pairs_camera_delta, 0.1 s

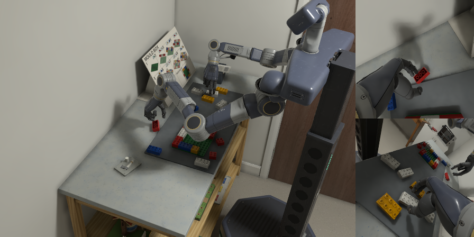R 194 -162 2193, -3 79 62, -18 60 -78, 39, tips 15 20 124, 23 73 125, 6 74 125, -9 40 66, -21 39 59. L -96 -8 1931, 29 74 60, 95 -14 -29, 39, tips 15 -20 124, 24 -74 125, 6 -74 126, -10 -40 66, -21 -39 59. Base. Camera 1269, 3 -79 -62

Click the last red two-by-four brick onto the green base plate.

R: position x=+0 y=+0 z=+0 grip=+1 thumb thumb_x=+0 thumb_y=+0 thumb_z=+0 index index_x=+0 index_y=+0 index_z=+0 middle middle_x=+0 middle_y=+0 middle_z=+0 ring ring_x=+0 ring_y=+0 ring_z=+0 little little_x=+0 little_y=+0 little_z=-1 | L: position x=-14 y=+1 z=+7 rotation rx=-2.3 ry=-5.1 rz=-6.5 grip=+1 thumb thumb_x=+0 thumb_y=+0 thumb_z=+0 index index_x=+0 index_y=+0 index_z=+0 middle middle_x=+0 middle_y=+0 middle_z=+0 ring ring_x=+0 ring_y=+0 ring_z=+0 little little_x=+0 little_y=+0 little_z=+0 | base forward=+0 left=+0 turn_left=+0.0
